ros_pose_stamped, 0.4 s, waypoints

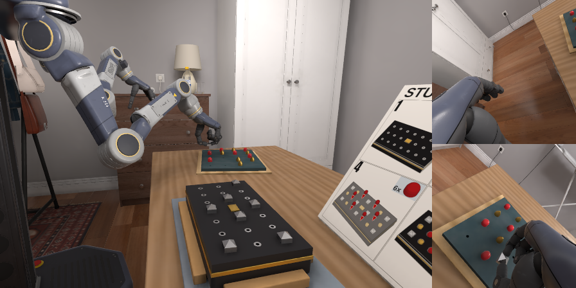R 549 -178 52, 1 0 -100, 98 -21 1, 4, tips 18 32 107, 18 59 108, 7 43 66, -10 41 58, -21 40 53. L 402 174 194, 0 -1 -100, -100 0 0, 96, tips 15 12 123, 21 -106 124, 4 -106 125, -13 -107 122, -28 -104 102. Base. Camera 108 -942 248, 51 83 -21, 85 -52 0
right_pose: {position: {x: 0.5490, y: -0.1780, z: 0.0521}, orientation: {x: 0.777, y: 0.629, z: 0.003, w: 0.001}}
right_gripper: {position: 0.0038}
right_thumb: {thumb_x: 0.0176, thumb_y: 0.0324, thumb_z: 0.1068}
right_index: {index_x: 0.0182, index_y: 0.0592, index_z: 0.1079}
right_middle: {middle_x: 0.0066, middle_y: 0.0432, middle_z: 0.0660}
right_ring: {ring_x: -0.0098, ring_y: 0.0409, ring_z: 0.0584}
right_little: {little_x: -0.0212, little_y: 0.0399, little_z: 0.0530}
left_pose: {position: {x: 0.4016, y: 0.1744, z: 0.1943}, orientation: {x: 0.706, y: -0.708, z: 0.006, w: 0.003}}
left_gripper: {position: 0.0960}
left_thumb: {thumb_x: 0.0151, thumb_y: 0.0120, thumb_z: 0.1231}
left_index: {index_x: 0.0211, index_y: -0.1057, index_z: 0.1242}
left_middle: {middle_x: 0.0040, middle_y: -0.1062, middle_z: 0.1253}
left_ring: {ring_x: -0.0125, ring_y: -0.1069, ring_z: 0.1215}
left_little: {little_x: -0.0281, little_y: -0.1044, little_z: 0.1022}
base: {forward: 0.0000, left: 0.0000, turn_left: 0.000}

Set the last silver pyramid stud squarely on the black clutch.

right_pose: {position: {x: 0.4947, y: -0.2630, z: 0.0607}, orientation: {x: 0.784, y: 0.620, z: 0.002, w: 0.000}}
right_gripper: {position: 0.0000}
right_thumb: {thumb_x: 0.0187, thumb_y: 0.0398, thumb_z: 0.1029}
right_index: {index_x: 0.0195, index_y: 0.0522, index_z: 0.1044}
right_middle: {middle_x: 0.0066, middle_y: 0.0437, middle_z: 0.0633}
right_ring: {ring_x: -0.0098, ring_y: 0.0422, ring_z: 0.0562}
right_little: {little_x: -0.0212, little_y: 0.0410, little_z: 0.0511}
left_pose: {position: {x: 0.4018, y: 0.1746, z: 0.1940}, orientation: {x: 0.706, y: -0.708, z: 0.006, w: 0.003}}
base: {forward: 0.0001, left: -0.0002, turn_left: 0.000}
